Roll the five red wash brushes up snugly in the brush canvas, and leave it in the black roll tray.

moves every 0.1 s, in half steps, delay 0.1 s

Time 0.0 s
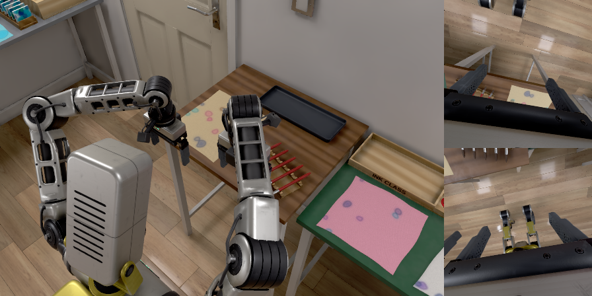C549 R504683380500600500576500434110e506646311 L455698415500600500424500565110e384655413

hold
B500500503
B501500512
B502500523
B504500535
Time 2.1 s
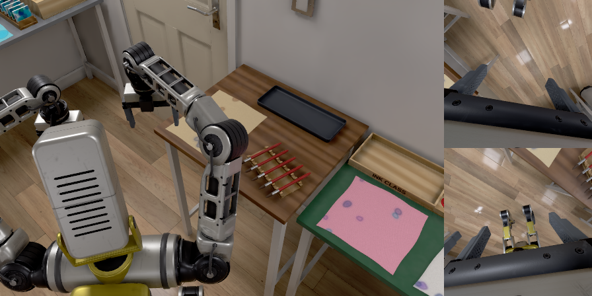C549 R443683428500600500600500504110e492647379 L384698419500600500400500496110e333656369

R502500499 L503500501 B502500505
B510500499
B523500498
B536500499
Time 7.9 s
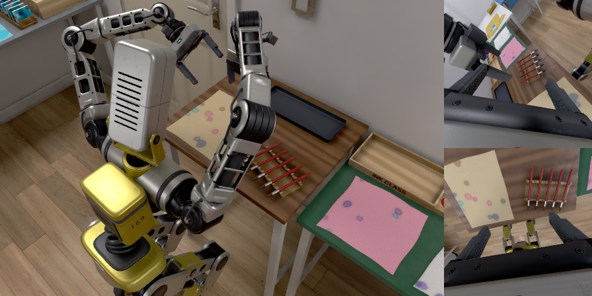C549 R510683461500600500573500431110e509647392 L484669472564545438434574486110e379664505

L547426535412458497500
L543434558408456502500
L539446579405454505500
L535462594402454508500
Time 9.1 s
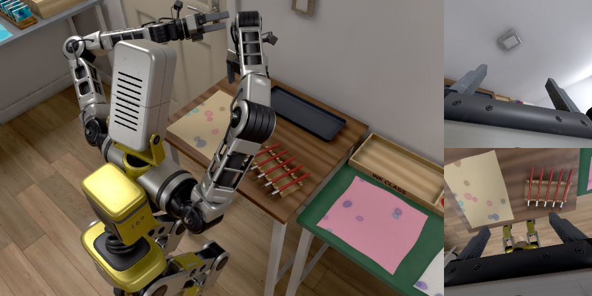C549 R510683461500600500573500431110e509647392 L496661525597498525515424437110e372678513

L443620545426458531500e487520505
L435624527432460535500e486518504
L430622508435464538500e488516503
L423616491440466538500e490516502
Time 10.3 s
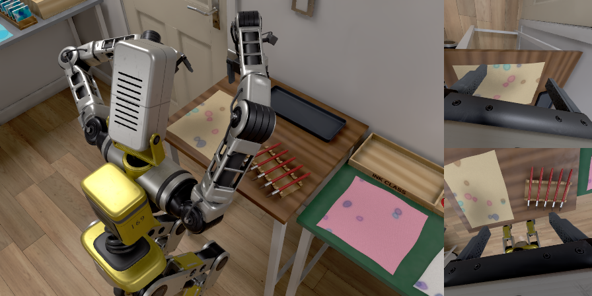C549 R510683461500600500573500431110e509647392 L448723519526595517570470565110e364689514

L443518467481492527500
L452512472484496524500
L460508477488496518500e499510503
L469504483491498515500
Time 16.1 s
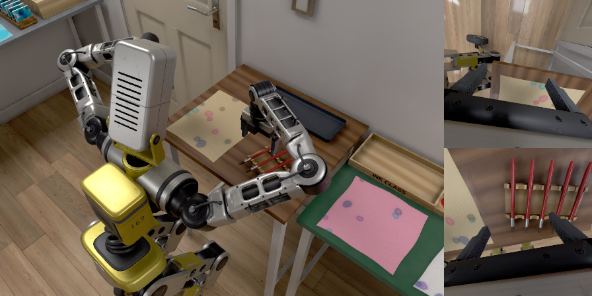C549 R520729448500600500572500431110e545682381 L432727510500600500569500572110e363691514

hold
hold
R505514511500506500460
R511532521500512500460
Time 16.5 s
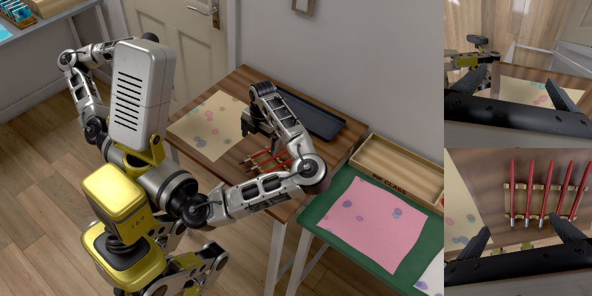C549 R520729448500600500572500430108e545682382 L432727510500600500569500572110e363691514

R513556525500516500460
R512570523502520499460
R507568517502522499500
R504558509500522500500
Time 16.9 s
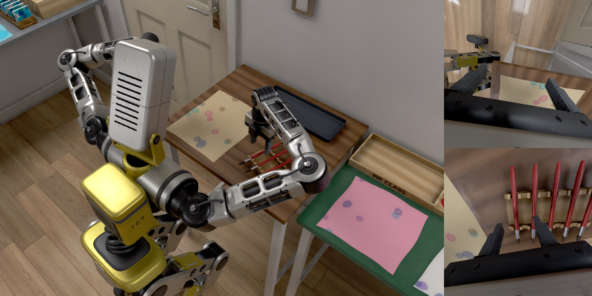C549 R523741453500600500562500421030e547688385 L432727510500600500569500572110e363691514

R502540504500518500500
R500524500500514500500
R500512500502508499500
hold
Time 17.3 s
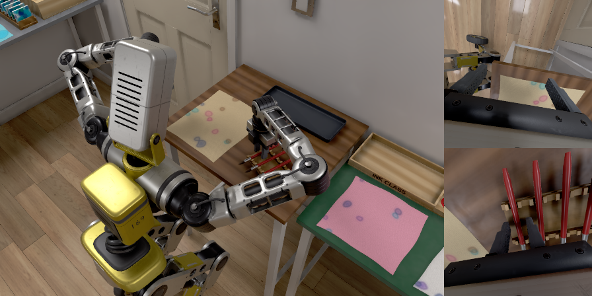C549 R523749454500600500552500414030e547690386 L432727510500600500569500572110e363691514

hold
R500498500500500500470
hold
hold
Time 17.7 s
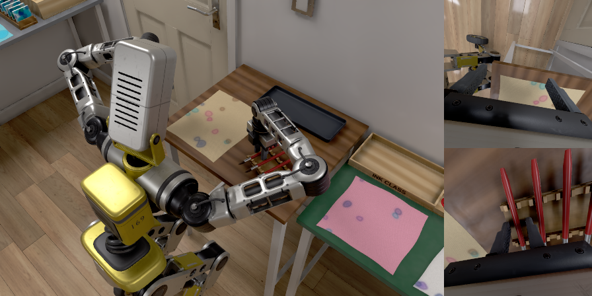C549 R523749454500600501551500414009e547690386 L432727510500600500569500572110e363691514

hold
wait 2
R500492500
R496484502
R492472506e492480508
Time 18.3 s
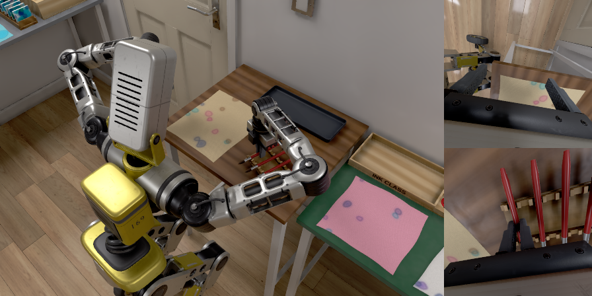C549 R523748454500600501551500414009e547690386 L432727510500600500569500572110e363691514

R486466512500498500500
R473462524500482500500
R462464533500464500500
R454470541500448500500
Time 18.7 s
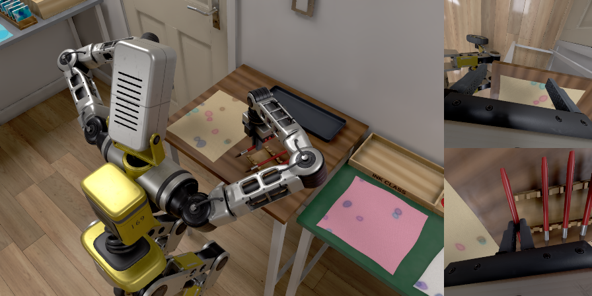C549 R518740459500600500562500422009e545685392 L432727510500600500569500572110e363691514

R449476545500438500500
R447484546500432500500
R446492546500430500500e473496559
R446498546500432500500e471500560
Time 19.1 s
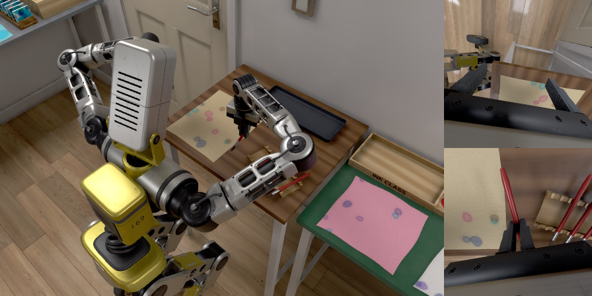C549 R508736467500600500589500454009e541685401 L432727510500600500569500572110e363691514

R444500547500432500500e470504558
R443506545501430502500e468510559
R446510546501430502500
R447516546502432499500
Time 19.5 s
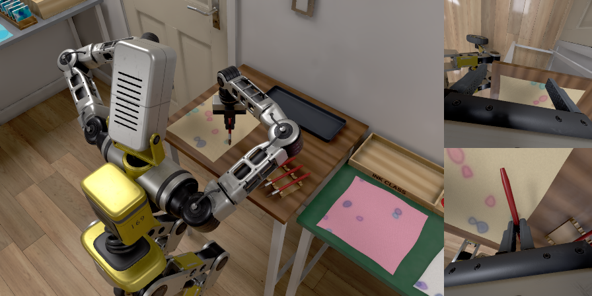C549 R494737478499600500600501510009e532686417 L432727510500600500569500572110e363691514

R447520546502432499500
R449528543500430500500
R453536539500432500500e464520543
R464542532502442499500
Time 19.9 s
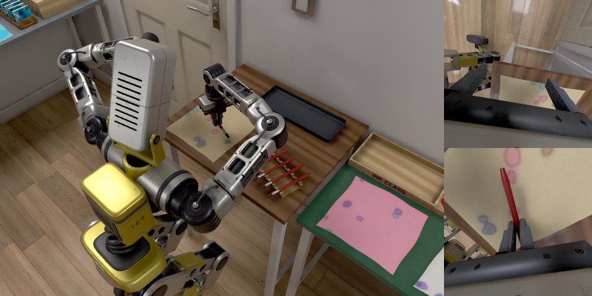C549 R485742486500600499585500552009e526690426 L432727510500600500569500572110e363691514

R473542524503456501500
R483538516501474502500
R490532506
R496522502
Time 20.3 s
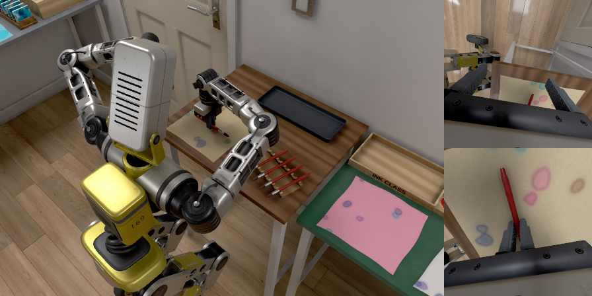C549 R479751491499600500568500573009e521696432 L432727510500600500569500572110e363691514

R500512500
R500510500
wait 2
R500504500500500500510
R500496500500500500505
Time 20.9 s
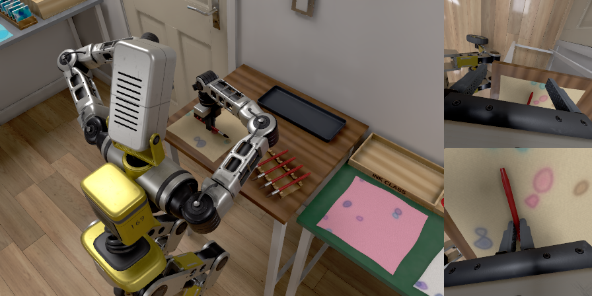C549 R479751491500600500568500573009e521696432 L432727510500600500569500572110e363691514

R500486500
R503474497
R511462489
R518454480500504500516
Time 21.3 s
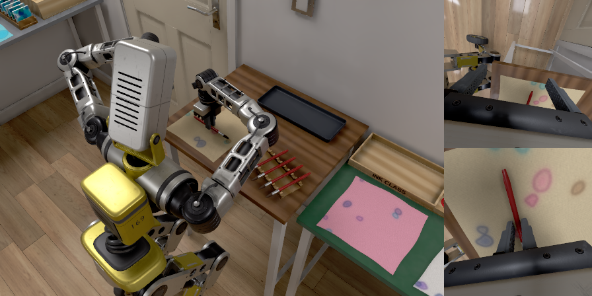C549 R479749491500600500568500573014e521695432 L432727510500600500569500572110e363691514

R530450468500518500500
R543450456498534501500e535468455
R551456446498552501500e542466444
R553464441500564500500e543470437
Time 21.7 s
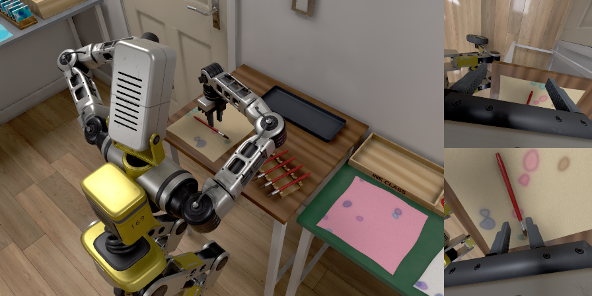C549 R487737483499600500580500560030e529688422 L432727510500600500569500572110e363691514

R555472440500568500500
R555476440498570501500
R557480439498570501500
R559484439500570500500
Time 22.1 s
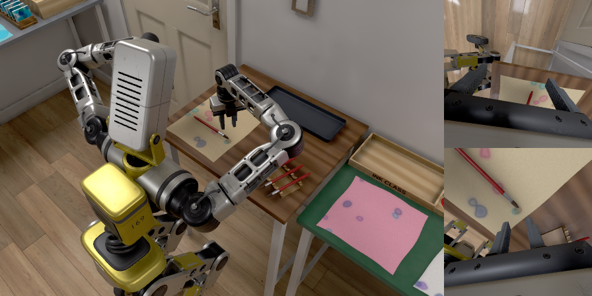C549 R499731470499600501599500514030e538684407 L432727510500600500569500572110e363691514

R558488437499568498500e529488423
R558492437497568499500e523488421
R558494437498570501500e520494422
R559498439498570501500e519502421
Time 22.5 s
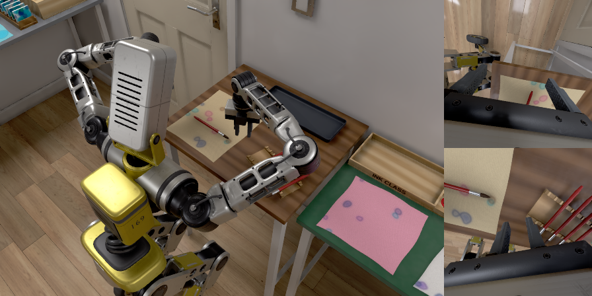C549 R511729457500600501593500463030e544682390 L432727510500600500569500572110e363691514

R554502443500570500500e514506429
R547506450500566500500e509506438
R534512462500556500500
R522516476498544501500
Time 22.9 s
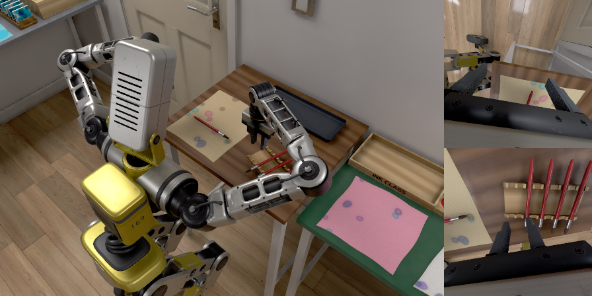C549 R522730445500600501564501423030e546684376 L432727510500600500569500572110e363691514

R512510488497526499500
hold
R500500500
hold
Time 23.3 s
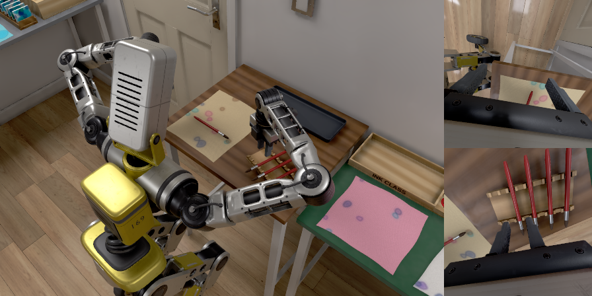C549 R524731443500600500551500414030e546684375 L432727510500600500569500572110e363691514

R501502502
R506514504
R514528507
R517544510
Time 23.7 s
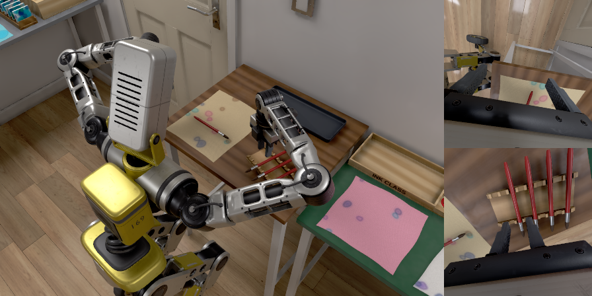C549 R526734444500600500551500414030e547686375 L432727510500600500569500572110e363691514

R515554509
R509554507
R503546503
R501532502
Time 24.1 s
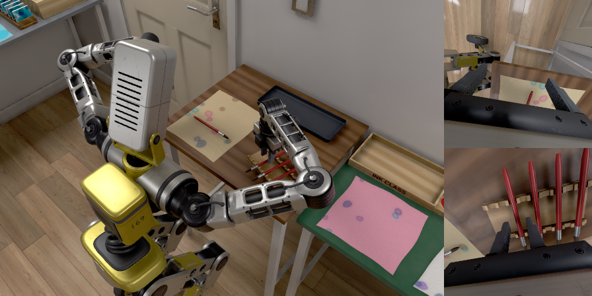C549 R528745445500600500551500414030e549690376 L432727510500600500569500572110e363691514

R500520500
hold
R500502500
hold
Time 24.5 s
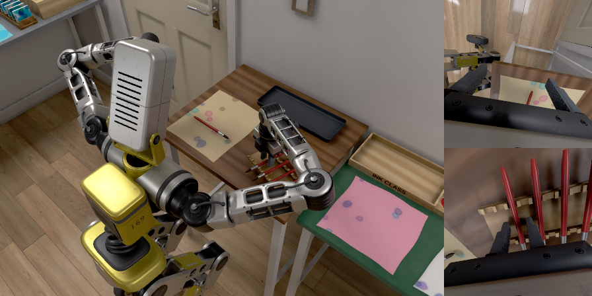C549 R528748445500600500551500414030e549692376 L432727510500600500569500572110e363691514

R500500500500500500470
hold
hold
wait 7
R501492502e497490499
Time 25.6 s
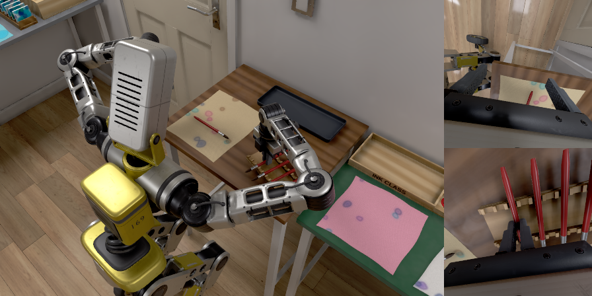C549 R528748445500600500551500414009e549692376 L432727510500600500569500572110e363691514

R497480503
R489470509
R480464515500498500500
R466462527500484500500
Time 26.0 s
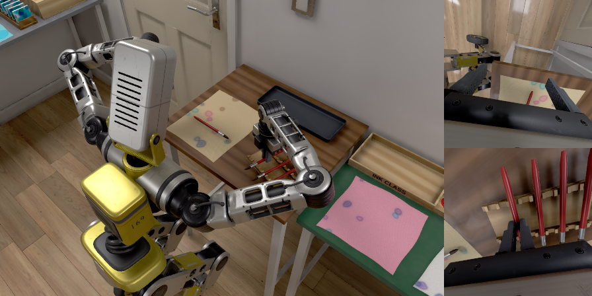C549 R527744446500600500551500414009e548689377 L432727510500600500569500572110e363691514

R453464537500466500500
R443472545500448500500
R440478549501436502500e483486563
R438486549501430502500e479488565
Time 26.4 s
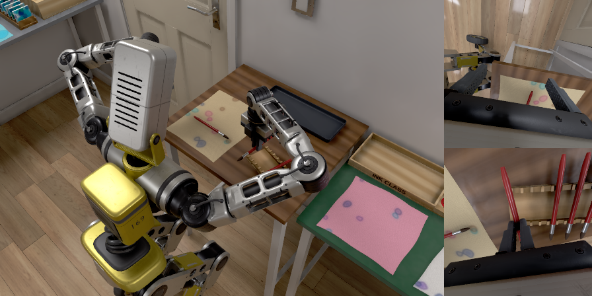C549 R518737454501600500570500428009e546685387 L432727510500600500569500572110e363691514

R436490550500430500500
R436496550500432500500
R436500550502432499500
R436504550503430501500
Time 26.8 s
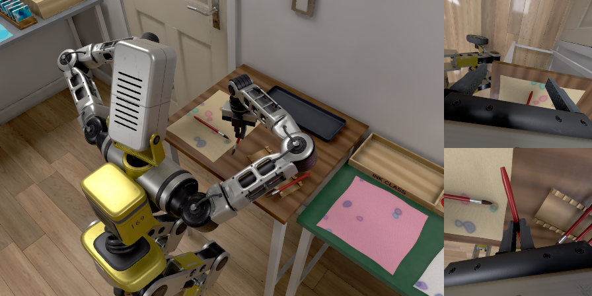C549 R504734464500600500596500472009e540684402 L432727510500600500569500572110e363691514

R436508550501430502500e464506565
R439514551500432500500
R438520549500432500500
R440526549501430502500
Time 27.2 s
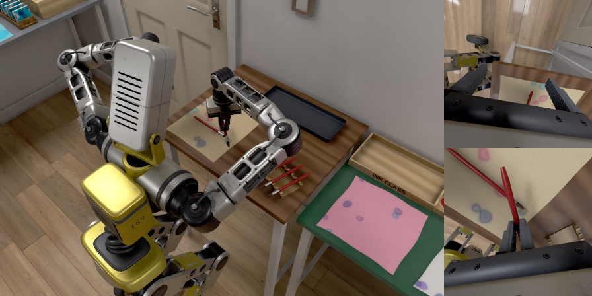C549 R491736475500600500597500523009e533686416 L432727510500600500569500572110e363691514

R443532545503432501500
R453538539502442499500
R463542531502456499500e471520534
R475542519500474500500
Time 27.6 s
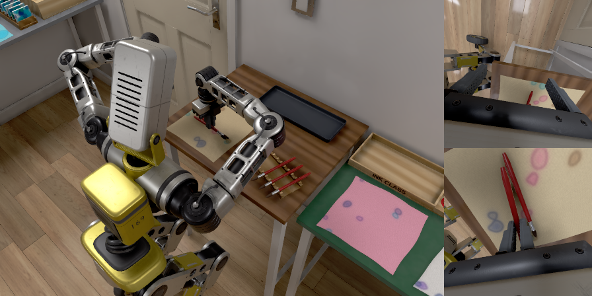C549 R479743484500600500576500565009e524692428 L432727510500600500569500572110e363691514

R487536510
R495524504
R500512500500502500510
R500506500500500500505
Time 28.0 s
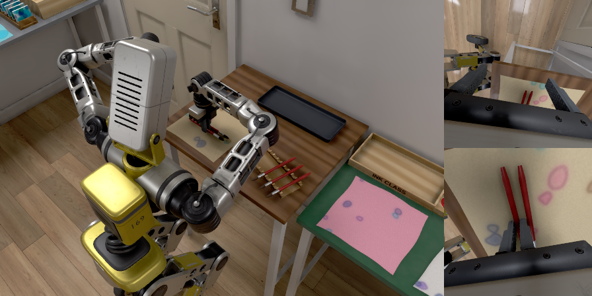C549 R475750487500600500568500574009e521695432 L432727510500600500569500572110e363691514

hold
R500500500
hold
hold
R502488499
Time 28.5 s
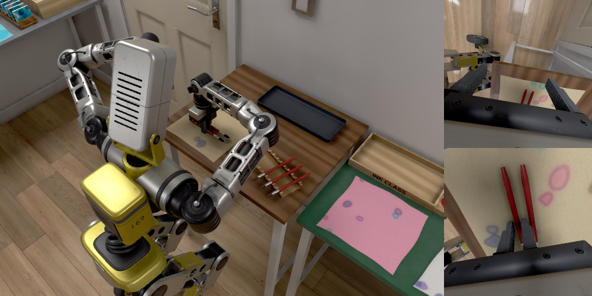C549 R475751487500600500568500574014e521695432 L432727510500600500569500572110e363691514

R505474496
R512460488
R523452477500504500516
R540450462500518500500
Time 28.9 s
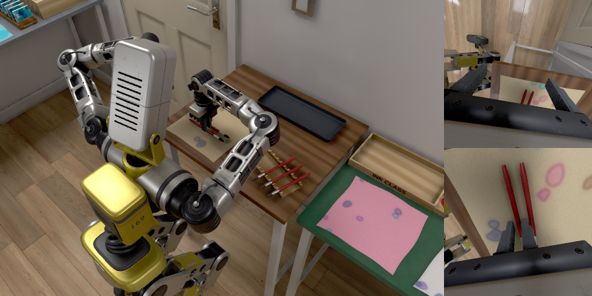C549 R477745486500600500568500573015e524692429 L432727510500600500569500572110e363691514

R554452447500534500500e545468442
R562458440500552500500e551468429 L500500500
R563464437500564500500e547474426
R566472434500568500500e546482423
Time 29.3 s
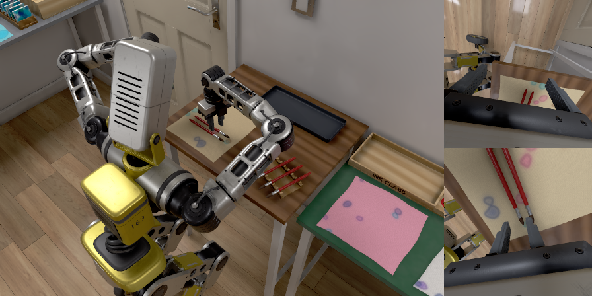C549 R487736476500600501583500556030e531687419 L432727510500600500569500572110e363691514

R567478433498570501500e541484420
R568482435498570501500
R568486435498570501500
R567488433500568500500
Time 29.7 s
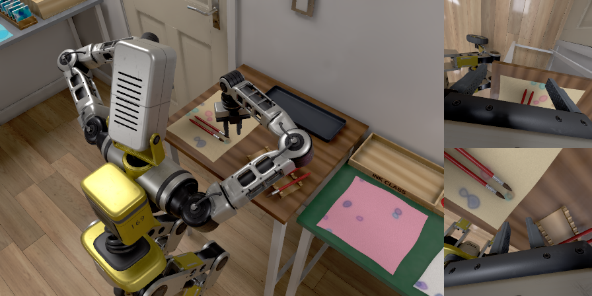C549 R503730460500600501600500501030e542684397 L432727510500600500569500572110e363691514

R567492433499568498500
R569494432497570499500e515500411
R567498433498570501500
R563502439500570500500
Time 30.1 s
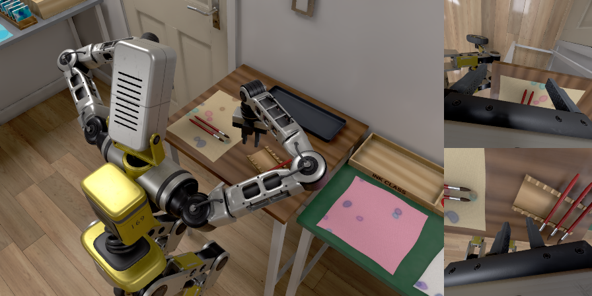C549 R518729446500600501587500452030e546685378 L432727510500600500569500572110e363692514

R554506447500566500500
R541512459498556501500
R527516471497544499500
R514510488499526498500
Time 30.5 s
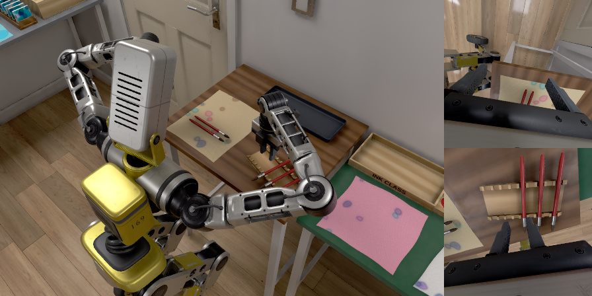C549 R527730436500600501561501421030e547687367 L432727510500600500569500572110e363691514

hold
R500500500
hold
R503502501
R509512505
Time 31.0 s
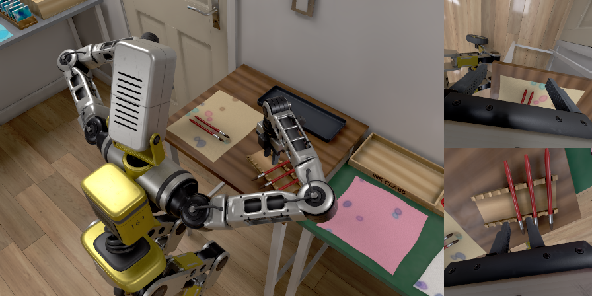C549 R529732434500600500551500414030e547688365 L432727510500600500569500572110e363691514

R514528507
R515544509e504512505
R515556509e505514502
R511554506
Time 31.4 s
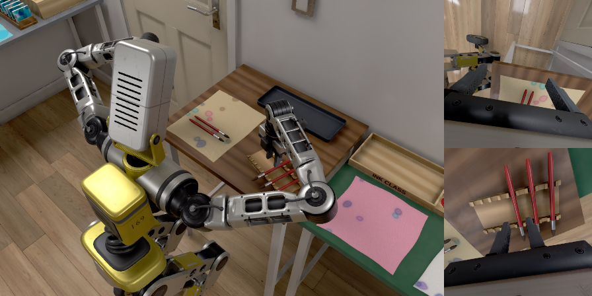C549 R532737436500600500551500414030e548690366 L432727510500600500569500572110e363691514

R505546502
R503532501
R501520502
hold
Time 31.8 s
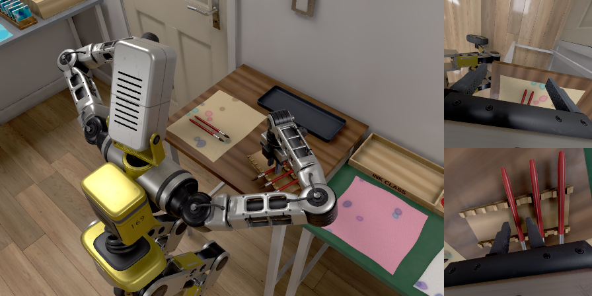C549 R533747437500600500551500414030e549694366 L432727510500600500569500572110e363691514

R500502500
hold
R500500500500500500470
hold
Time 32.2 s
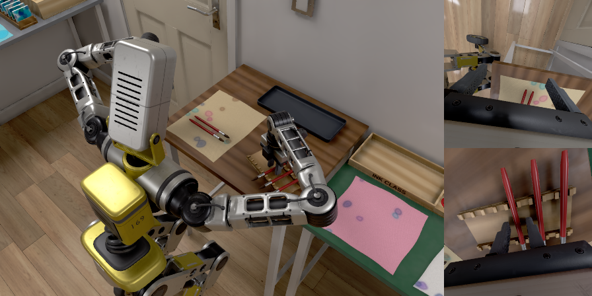C549 R533748437500600500551500414029e549694366 L432727510500600500569500572110e363691514

hold
hold
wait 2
R498490501
R494478502
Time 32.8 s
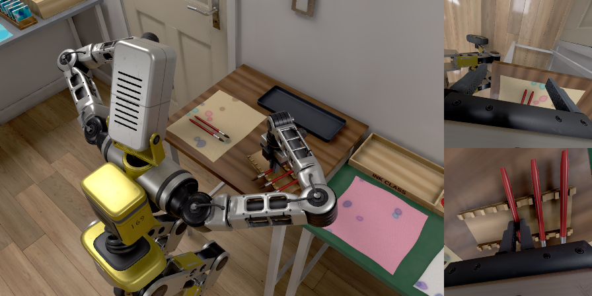C549 R533748437500600500551500414009e549694366 L432727510500600500569500572110e363691514

R487468510
R475464519500498500500
R457462533500484500500
R444464543500466500500
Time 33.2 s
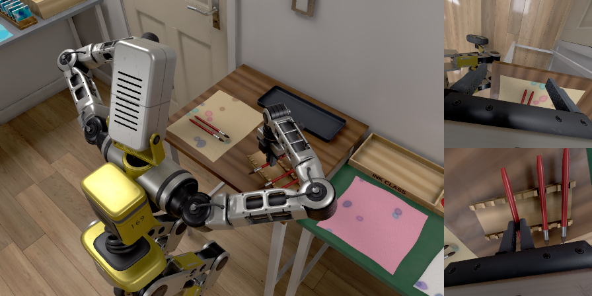C549 R529741440500600500553500415009e549691369 L432727510500600500569500572110e363691514

R436472548500448500500e489472567
R431480553500436500500e485476573
R430486555501430502500e483484579
R428492556501430502500e481490579
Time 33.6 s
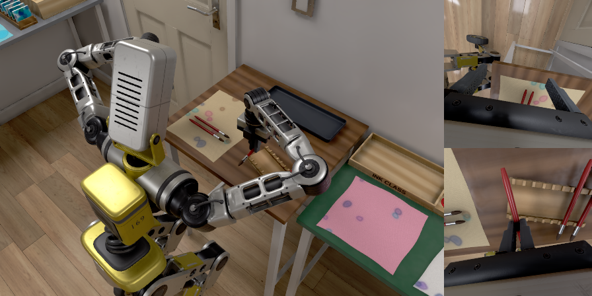C549 R515735450501600500582500443009e546686383 L432727510500600500569500572110e363691514

R427496554500432500500
R427500554500432500500
R428504556501430502500
R430508555501430502500
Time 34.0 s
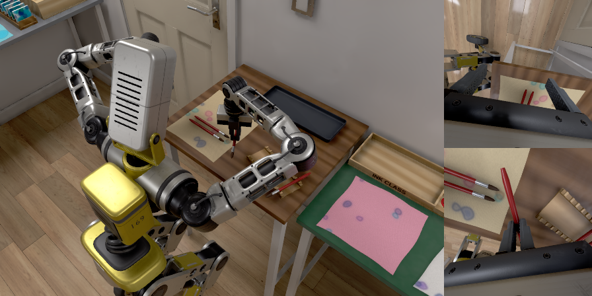C549 R498735464500600500600500497009e540685405 L432727510500600500569500572110e363691514

R429512553502432499500e459506573
R429518553502432499500e454508571
R431524553500430500500e453516569
R435530551501432502500
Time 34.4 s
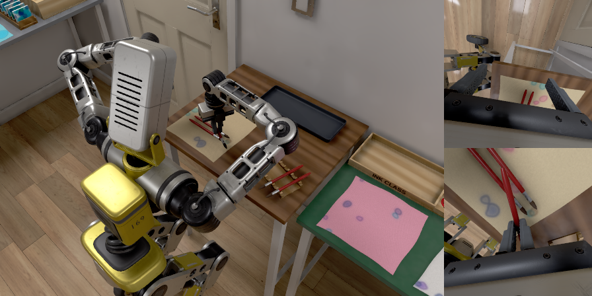C549 R482739475500600500588500547009e530687421 L432727510500600500569500572110e363691514

R442538543503442501500
R454544534502456499500
R471542523500476500500
R484536513
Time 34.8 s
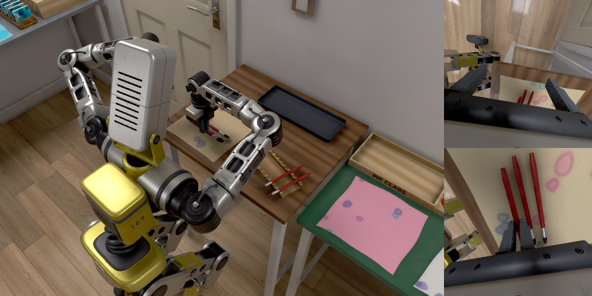C549 R472747482500600500568500573009e522693430 L432727510500600500569500572110e363691514

R493526505
R499516503500500500510
R500506500500500500505
R500502500
